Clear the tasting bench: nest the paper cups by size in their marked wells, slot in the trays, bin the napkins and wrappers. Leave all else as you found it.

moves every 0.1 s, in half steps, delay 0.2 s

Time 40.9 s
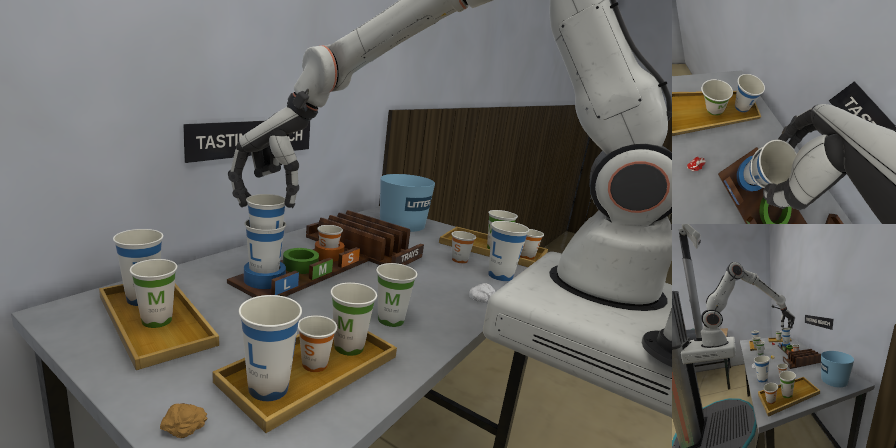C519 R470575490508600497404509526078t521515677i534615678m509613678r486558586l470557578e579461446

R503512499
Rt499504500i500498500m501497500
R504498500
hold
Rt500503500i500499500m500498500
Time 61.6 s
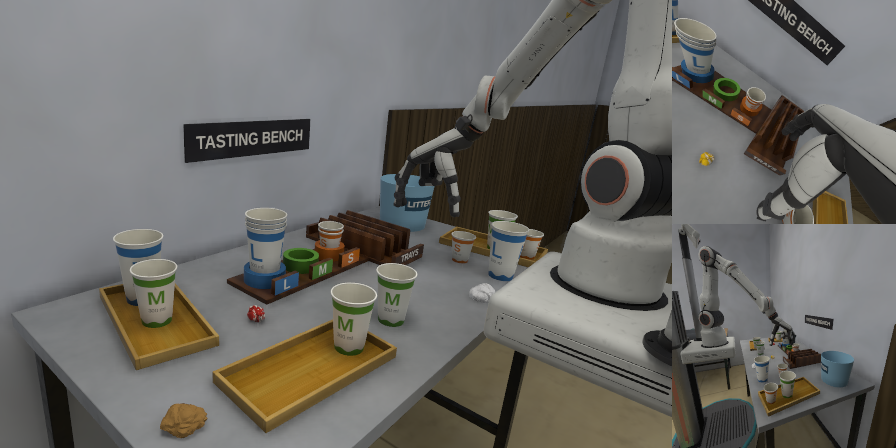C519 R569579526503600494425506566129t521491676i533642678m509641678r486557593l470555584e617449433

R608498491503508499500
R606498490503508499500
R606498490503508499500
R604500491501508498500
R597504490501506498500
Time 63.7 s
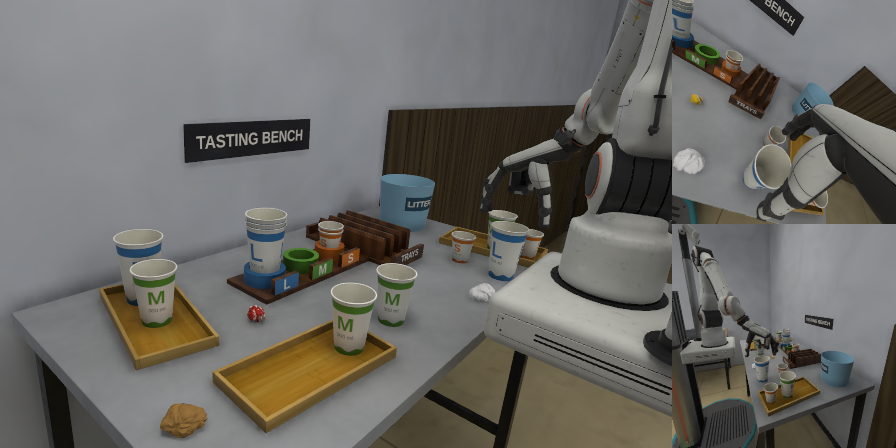C519 R616580523500600500434500575129t521491676i533642678m509641678r486557593l470555584e620448427

R500538500t500512500i500489500m500488500
R500530500t500512500i500490500m500488500
R499516497t500512500i500490500m500488500
Rt500511500i501490500m500488500
R500498500t500508500i501490500m500495500
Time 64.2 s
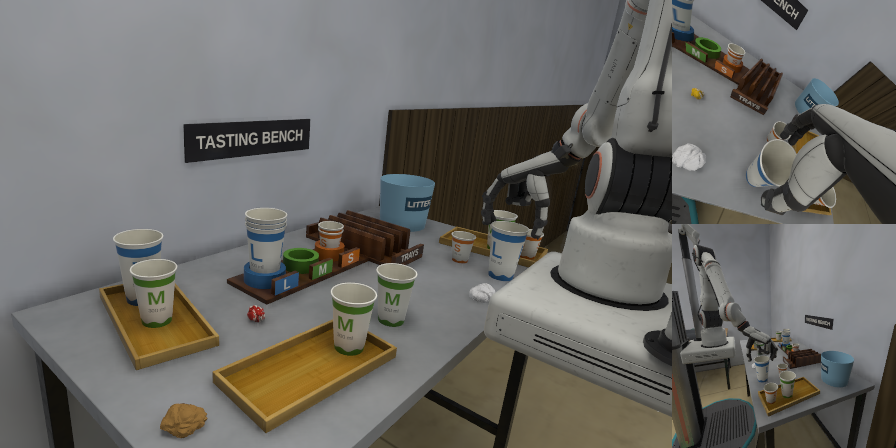C519 R616588522500600499434500575093t521509677i533625678m509623678r486557593l470555584e622449434

Rt500498500i500496500m500501500
Rt500499500i500501500m501500500
R498496499t500503500i499500500m500497500r500501499l500500499
R495484497r500501496l500501497
R485468495500498500500r500500496l501501496
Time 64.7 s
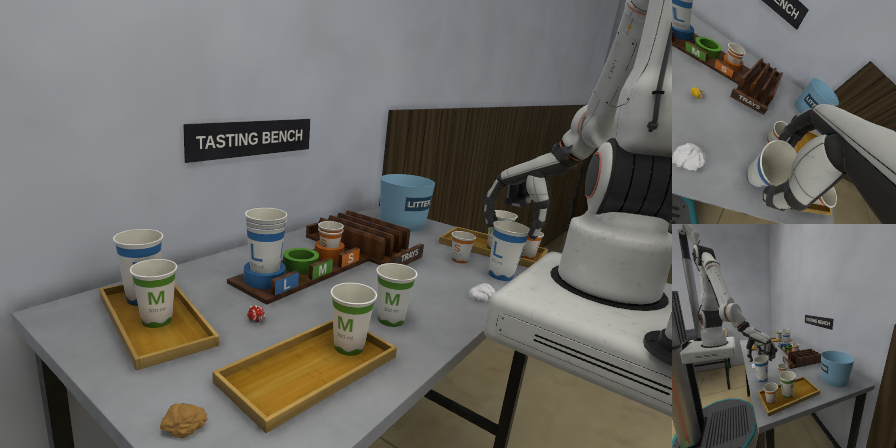C519 R616587523500600500434500575085t522512677i534619678m509619678r486557593l470555584e622449434

R454456490500494500500t500504500i500498500r500500496l501501496
R423452484500490500500r500501497
R406454479500488500500r500501497l500501498
R399458475500488500500m500497500
R396462476499488502500
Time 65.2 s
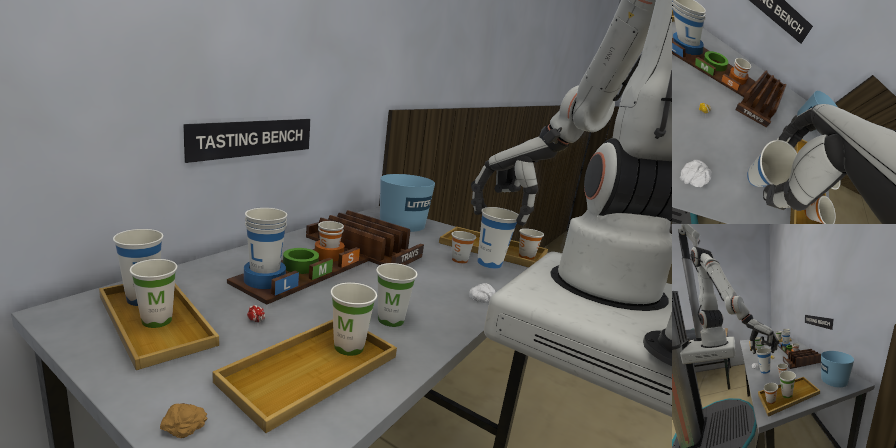C519 R602577519501600500429500571083t521513677i533618678m509618678r486558587l470557579e618448420

R396464476498488504500
R398466477500488504500
R398466477501488503500
R396464476501488503500
R395462475498488504500
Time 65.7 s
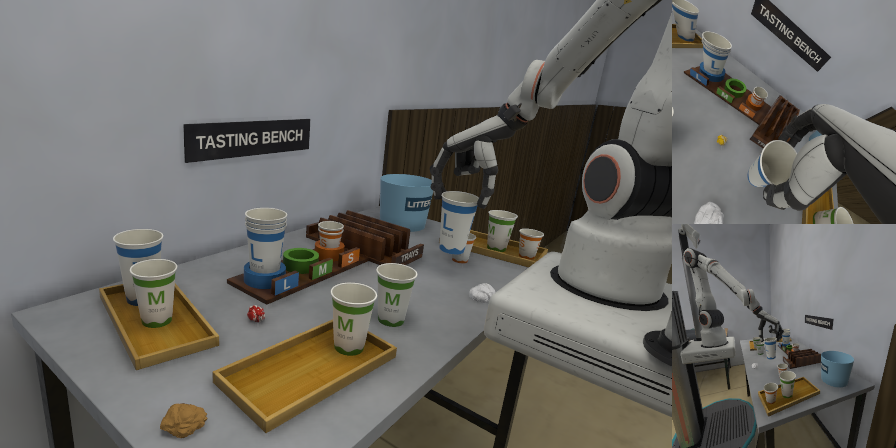C519 R574567513502600500422501563083t521513677i533618678m509617678r486558586l469557578e623450410

R396462476498488504500
R396464478500488504500t500504500i500498500
R394464477500488504500
R395464475498488504500m501498500
R395464475498488504500i500498500
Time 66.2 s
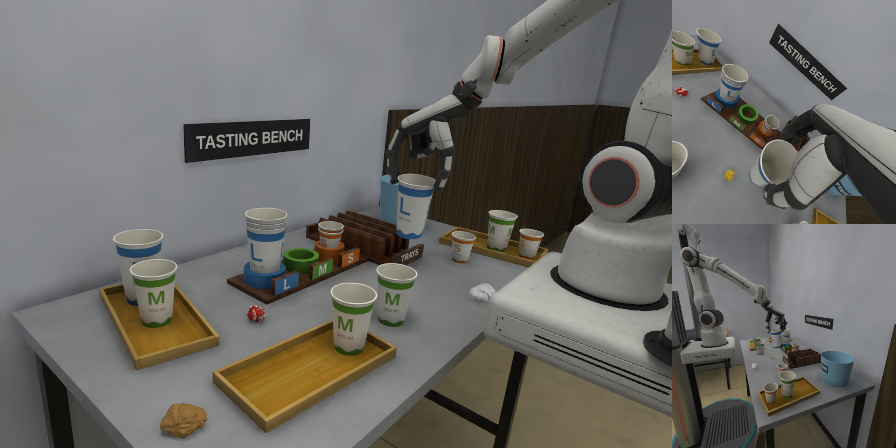C519 R546558506502600501416501554081t521515677i533617678m509617678r486558586l469557578e626449414

R396464476498490504500
R395464475500488504500
R396464476500488504500
R395464475498488504500t500504500i500498500m500497500
R396466476498488504500
